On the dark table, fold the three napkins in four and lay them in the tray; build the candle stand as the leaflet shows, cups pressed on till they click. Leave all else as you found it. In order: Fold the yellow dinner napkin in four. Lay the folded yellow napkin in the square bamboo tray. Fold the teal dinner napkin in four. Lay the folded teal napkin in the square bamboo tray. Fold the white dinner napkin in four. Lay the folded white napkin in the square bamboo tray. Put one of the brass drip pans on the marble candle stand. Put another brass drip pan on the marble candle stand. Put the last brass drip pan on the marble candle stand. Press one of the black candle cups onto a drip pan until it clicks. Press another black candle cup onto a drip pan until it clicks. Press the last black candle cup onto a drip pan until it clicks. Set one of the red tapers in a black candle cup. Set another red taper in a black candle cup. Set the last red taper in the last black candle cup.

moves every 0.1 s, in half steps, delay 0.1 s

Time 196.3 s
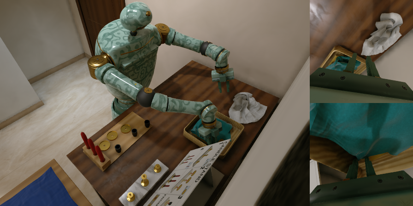C546 R571721382523590462586500551021e487658411 L594690451525594477593470479028e581668531

R500500500500500500493
hold
hold
hold
R499498501500500500493
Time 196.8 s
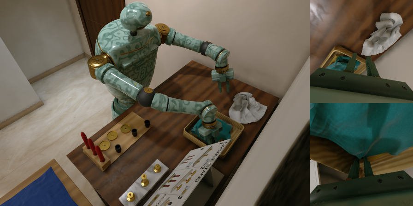C546 R571721382523590462586500551014e487658411 L594690451525594477593470479028e581668531

R499498501500500500493
R500498500500500500495
hold
hold
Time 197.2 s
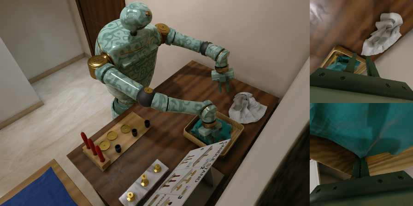C546 R571721382523590462586500551001e487658411 L594690451525594477593470479028e581668531

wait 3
R499494501
R498486504
R500476506
R500468508
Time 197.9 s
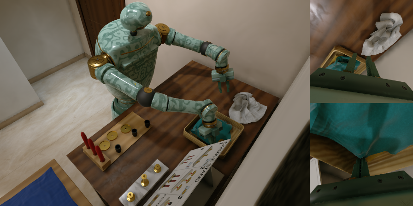C546 R571719382523590462586500551001e487658411 L594690451525594477593470479028e581668531

R498464510e499472493
R500460508e499472493
R500462508e499478496
R500466508
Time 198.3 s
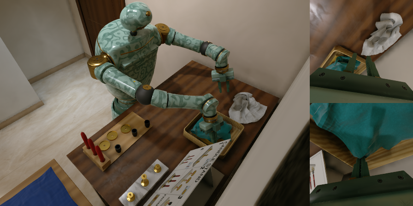C546 R571711384523590462586500551001e487653409 L594690452525594477593470479028e581668531

R498472507
R498482504
R499492501
hold
